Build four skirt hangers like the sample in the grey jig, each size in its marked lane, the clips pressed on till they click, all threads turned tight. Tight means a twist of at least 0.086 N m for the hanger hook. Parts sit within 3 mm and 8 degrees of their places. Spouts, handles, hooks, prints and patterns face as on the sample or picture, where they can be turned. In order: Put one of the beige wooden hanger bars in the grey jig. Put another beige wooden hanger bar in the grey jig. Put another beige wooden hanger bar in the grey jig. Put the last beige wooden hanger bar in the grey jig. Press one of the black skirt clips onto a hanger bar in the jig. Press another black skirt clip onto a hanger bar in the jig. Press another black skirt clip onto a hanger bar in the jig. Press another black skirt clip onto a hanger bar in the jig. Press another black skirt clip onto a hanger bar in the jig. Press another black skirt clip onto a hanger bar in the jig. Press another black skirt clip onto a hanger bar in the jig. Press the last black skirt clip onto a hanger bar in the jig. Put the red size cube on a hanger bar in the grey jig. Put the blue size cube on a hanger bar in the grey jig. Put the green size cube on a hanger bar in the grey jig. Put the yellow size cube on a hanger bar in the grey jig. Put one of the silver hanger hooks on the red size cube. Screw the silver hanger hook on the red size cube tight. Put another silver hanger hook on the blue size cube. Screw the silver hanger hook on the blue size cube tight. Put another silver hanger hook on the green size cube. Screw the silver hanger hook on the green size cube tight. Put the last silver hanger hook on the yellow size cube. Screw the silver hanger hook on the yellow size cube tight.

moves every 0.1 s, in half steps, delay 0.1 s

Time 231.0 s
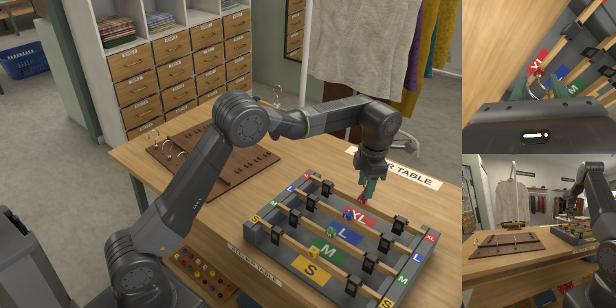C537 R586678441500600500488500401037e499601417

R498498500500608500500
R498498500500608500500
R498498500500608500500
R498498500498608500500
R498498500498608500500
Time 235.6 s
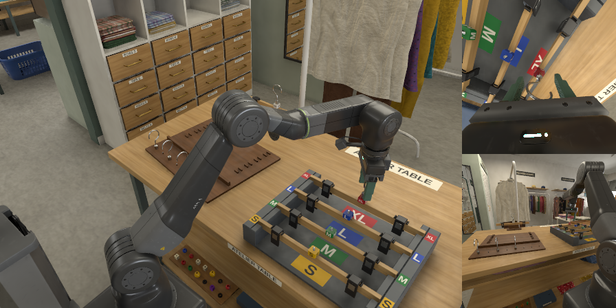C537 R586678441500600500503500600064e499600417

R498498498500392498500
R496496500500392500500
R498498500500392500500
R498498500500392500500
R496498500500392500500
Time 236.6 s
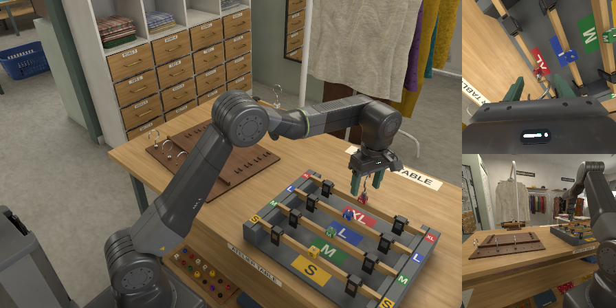C537 R586678441500600500412500453064e499601417

R496498498500392498500
R496498500500392500460
R498498502500392500460
R498498500500400500460
R498498500500438498500
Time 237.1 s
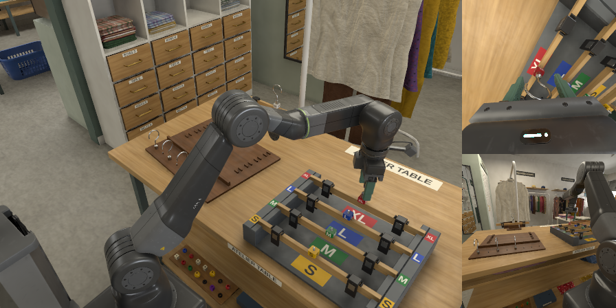C537 R586679441500600500495500400064e499601417

R498498500500486498500
R496498500500542500500
R498498500500588500500
R498498498500606500460
R498498498500608500466
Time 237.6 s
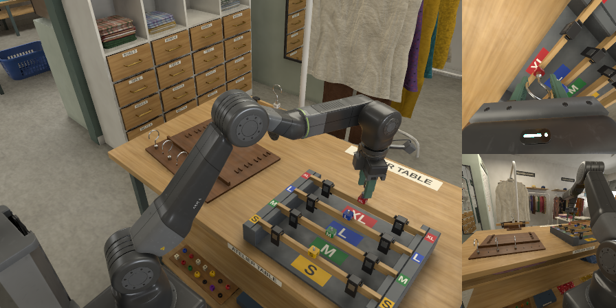C537 R586679441500600500488500401034e498600417

R496498500500608500500
R496498500500608500500
R498498500500608500500
R498498500500608500500
R498496500500608500500
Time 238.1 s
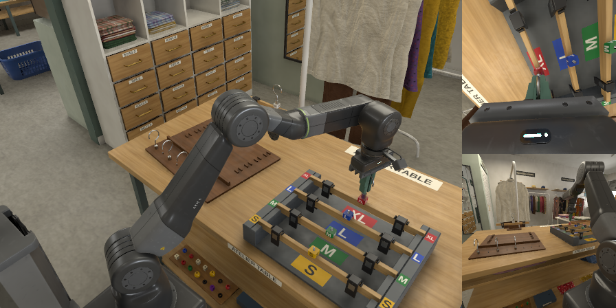C537 R586679441500600500408500460004e499600417

R496496500500608500500
R496498498500608500500
R496498498500608500500
R496498498500608502500
R496496498500608502500
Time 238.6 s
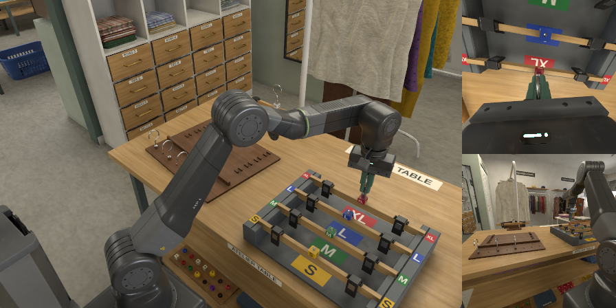C537 R586679441501600501419500558004e498600417

R496496500500608502500
R496496500500608502500
R496498500500608502500
R496498500500608500500
R496498500500608500500
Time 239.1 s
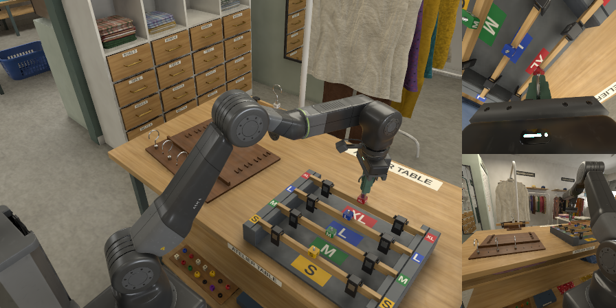C537 R587678441500600500509499600004e499600417

R496498500500608500500
R496498500500608500500
R496498500500608500500
R498498500500608500500
R498496500500610500500
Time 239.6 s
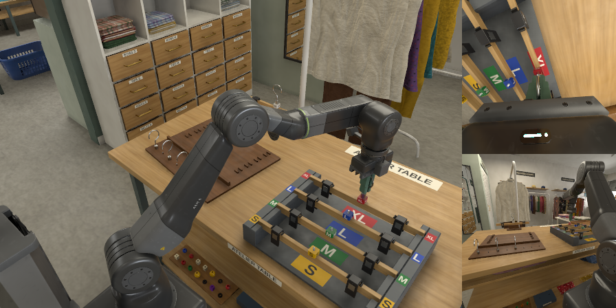C537 R586679440500600500591500542004e498600417

R498496500500610500500
R496496500500608500540
R496498500500608500540
R498498500500600500540
R498498500500562500540
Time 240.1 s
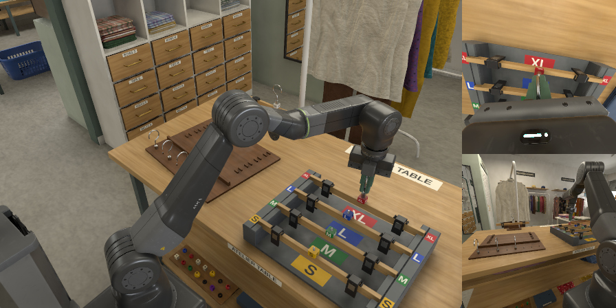C537 R586679441500600500582500443005e499601417

R498498498500522498537
hold
R496498500500498500500
hold
R498498500
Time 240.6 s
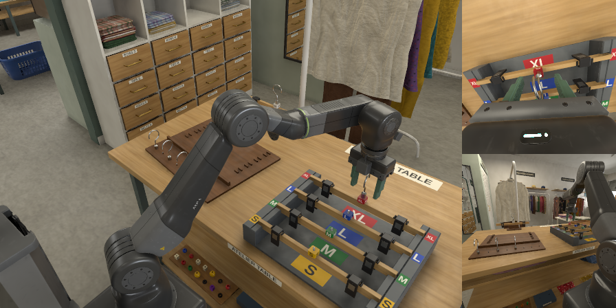C537 R586678441500600500563500423064e498600417

hold
hold
R498498500500454500500
R498498500500408500500
R496498500500394500500
R496498500500392500500
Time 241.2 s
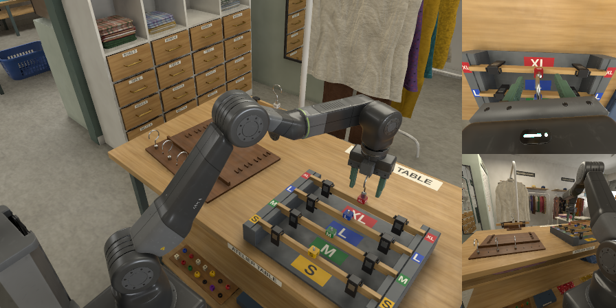C537 R586678441500600500586500449064e499601417

R498498500500392500500
R498498500500392500500
R498498500500392500500
R496498500502392500500
R496498500500392500500
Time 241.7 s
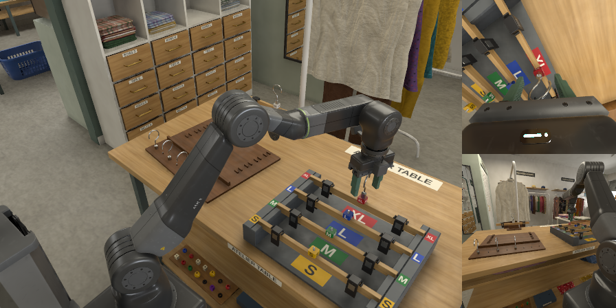C537 R586678441500600500588500548064e499601417

R498496498500392498500
R498498500500392500500
R498498500500392500500
R498498500500392500500
R496498500500392500500
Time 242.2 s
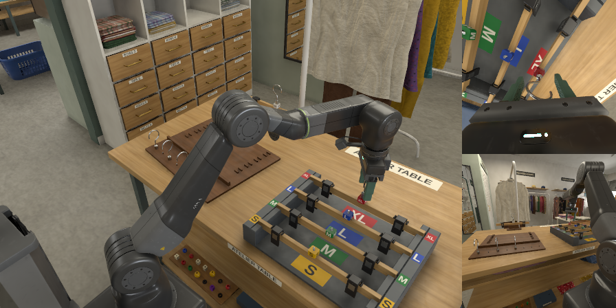C537 R586679441500600500503500600064e499601417

R496498500500392500500
R498498500500392498500
R498498500500392498500
R498498498500392500500
R498498500500392500500
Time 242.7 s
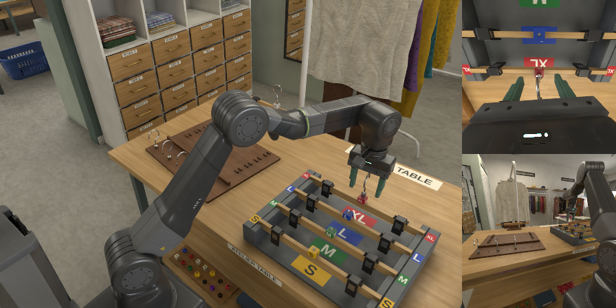C537 R586679441500600500415500553064e498600417

R498498500500392500500
R496498500500392498500
R496498500500392498500
R498496500500392500500
R498498500500392500500
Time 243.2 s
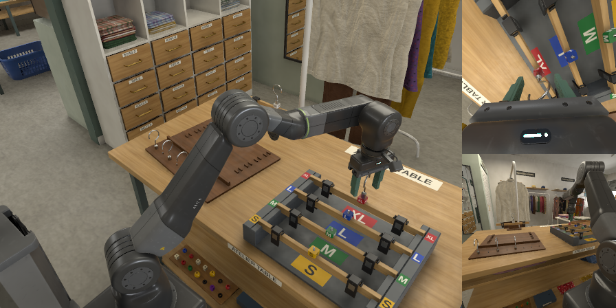C537 R586679441500600500411501454064e498600417

R498498498500392498500
R496498500500392498460
R496498500500392500460
R498498500500398500460
R498498500500438500460
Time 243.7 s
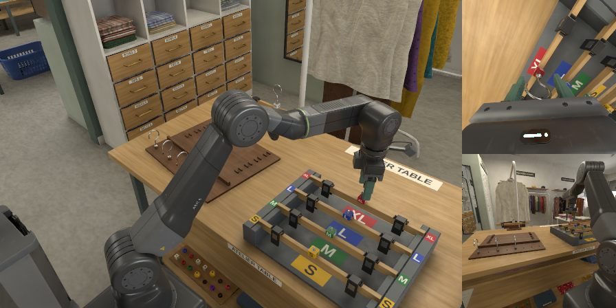C537 R586679441500600500495500400049e499600417

R498498500500480500472
hold
R498498500500508498500
R498498498500544498500
R498498500500582500500
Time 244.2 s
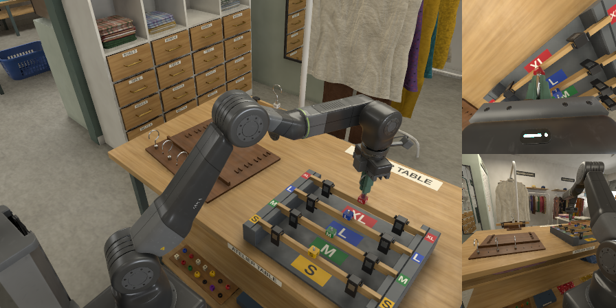C537 R586678441500600500521500402004e499600417

R498498500500600500500
R498498500500602500500
R496498500500602500500
R496498498500604500500
R498498498500604500500
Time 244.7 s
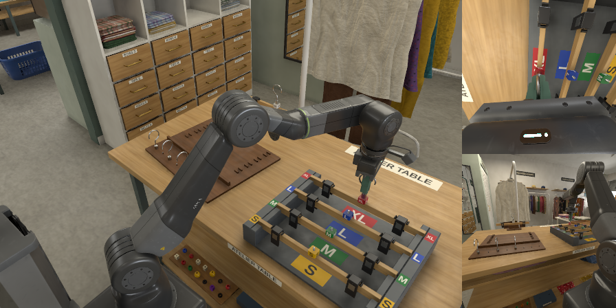C537 R586678441500600500437500423004e499600417

R498498500500602500500
R498498500498602500500
R496498500500604500500
R496498498500604500500
R496498498500602500500
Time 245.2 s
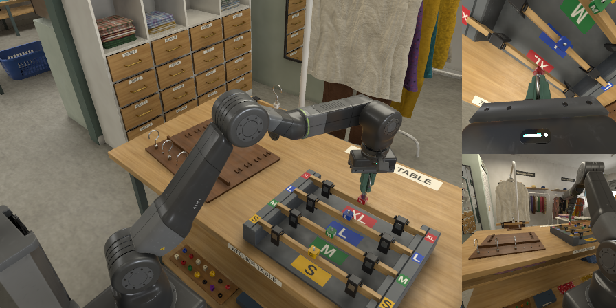C537 R586679441501600501401500511004e498600417

R496498500498602502500
R496498500498604502500
R496498498500604502500
R496498498500602500500
R496498498500602502500
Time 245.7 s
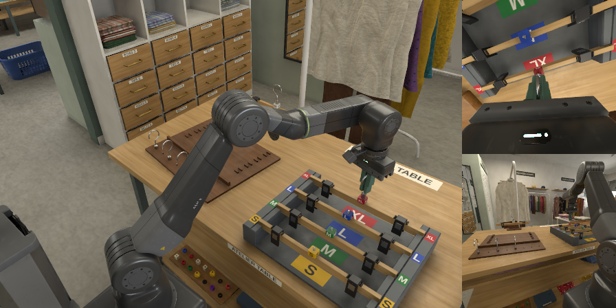C537 R587679441501600500455500589004e498600417

R496498500500602502500
R496496500500604502500
R496496500500600502500
R496498500500582500500
R496498500500562500500
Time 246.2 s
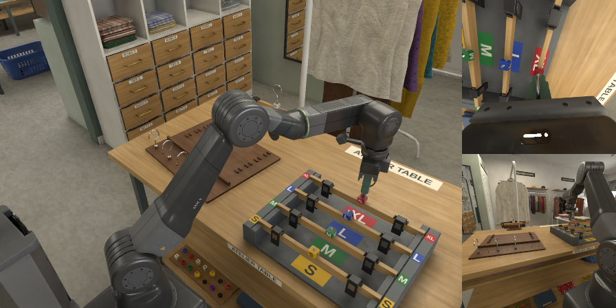C537 R587678441500600500548500587004e499600417

R496498500500534500500
R496498500500512500500
hold
hold
R496498500500502500528
hold
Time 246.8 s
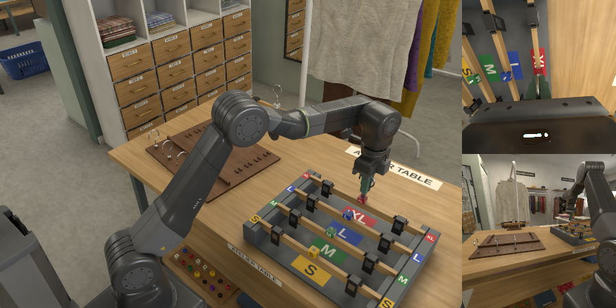C537 R586679441501600500571500571004e498600417

hold
hold
hold
hold
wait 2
R498476500
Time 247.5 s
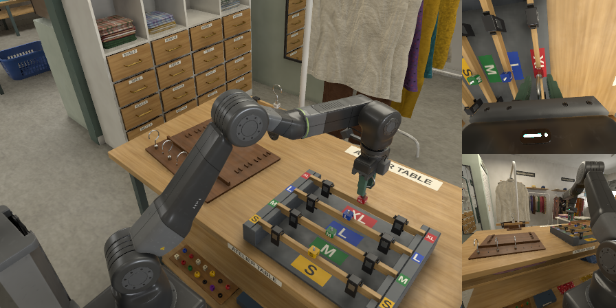C537 R586679441501600500571500570032e498600417

R498452500
R494426500500494500500
R490406502500488500500
R478398508500482500500
R462402514500478500500
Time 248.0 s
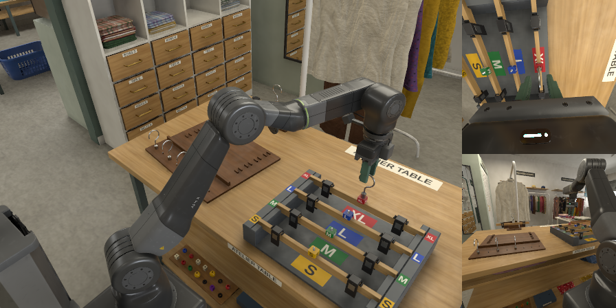C537 R586663441501600500568499573032e496598416

R442418524500476500500
R424438532500476500500
R410464538500476500500
R402486542500476500500
R400498544500476502500
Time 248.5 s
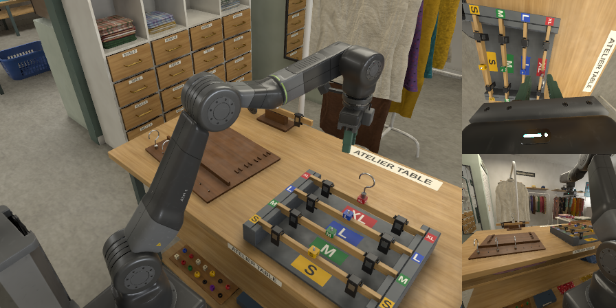C537 R569644448501600500550499587032e482588415

R400502544500476502500
R400502542500476500500
R400502542500476500500
R400502542500476500500
R400502542500476502500
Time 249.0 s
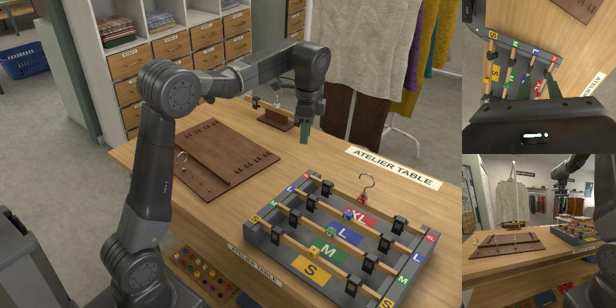C537 R541645461501600500528500596032e462578413

R400502542500476502500
R402502542502476500500
R402502542502476500500
R400502540500476502500
R400504542500476502500
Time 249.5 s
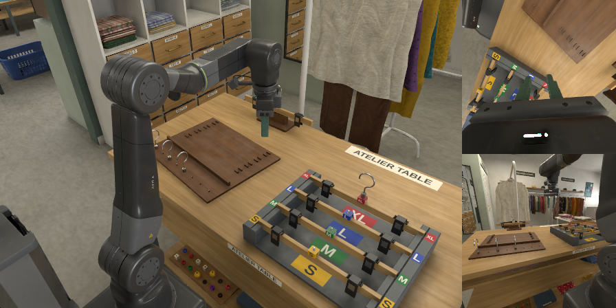C537 R514646473501600500505500600032e448574409

R402504542500478500500
R402502540500476500500
R402502540500476502500
R402502542502476502500
R402504542502476500500
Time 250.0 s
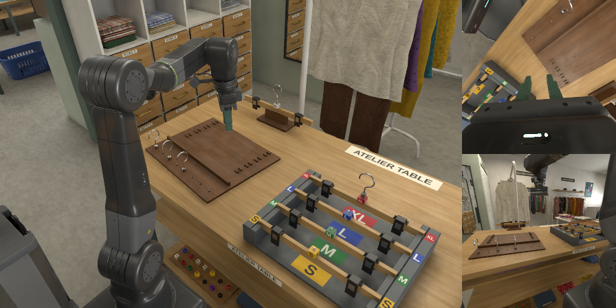C537 R486647485501600500482500598032e439572407

R402504542500476500500
R404508542500476502500
R408522540500476502500
R414538536500476502500
R428562530500476502500
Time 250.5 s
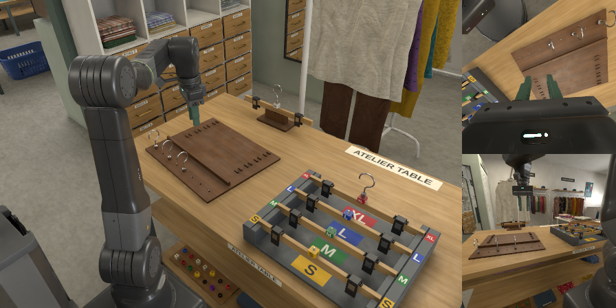C537 R460650497501600500460500592032e433573410

R446580522502478500500
R466584514502480500500
R480578508500480502500
R490568504500484502500
R496554500502488500500
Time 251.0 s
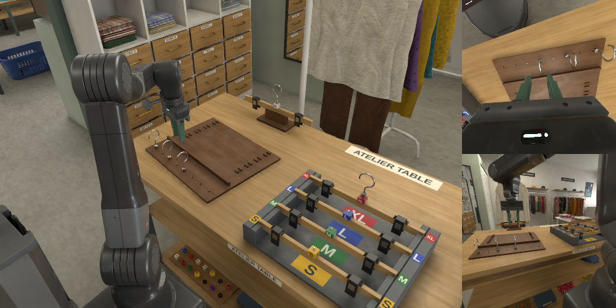C537 R446671503500600500441501581032e430576419

R500538498502490500500
R500524498
R502512498500498500500
hold
hold
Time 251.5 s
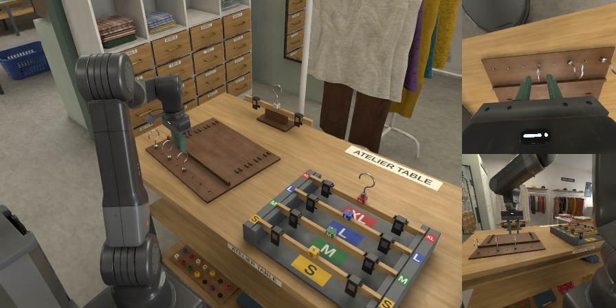C537 R445681503500600500435500576032e430577424

R500498498
hold
hold
R502500496
R504500496
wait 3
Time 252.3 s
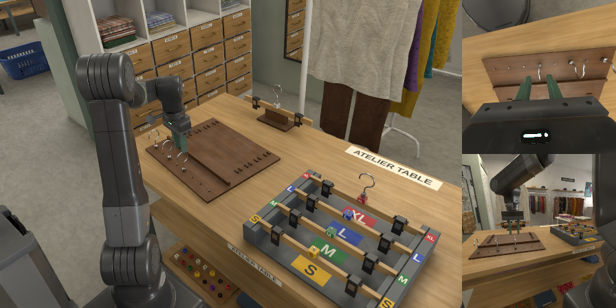C537 R446681503500600500435500576032e430577424

R500516498
R500534498
R500548498
R500556498
R500552498
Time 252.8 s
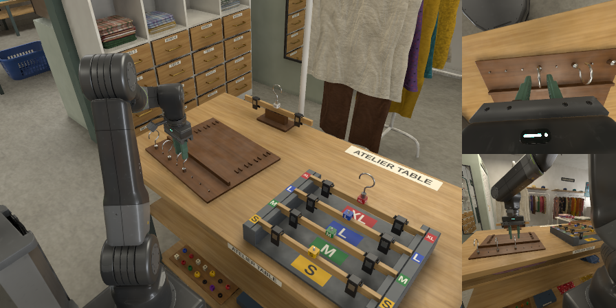C537 R446689503500600500435500576032e430578427

R500542498
R500532498
R500524498
R500512498
hold
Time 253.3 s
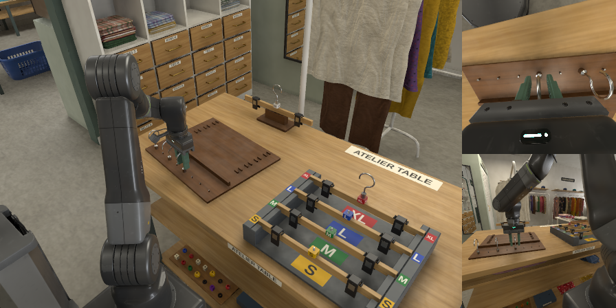C537 R446700503500600500435500576032e430581433

hold
R502498498500500500468
hold
hold
hold
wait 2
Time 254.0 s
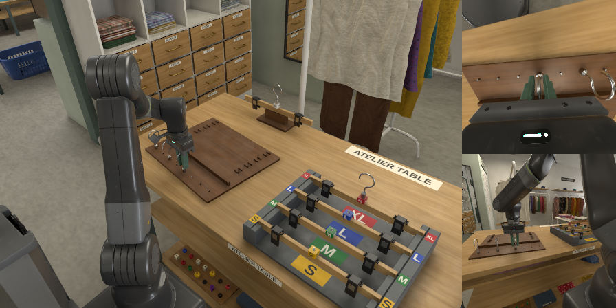C537 R446700503500600500435500576006e430582434

hold
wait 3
R500484498
R504470494
R522466484502504500500
R544470470502508500500
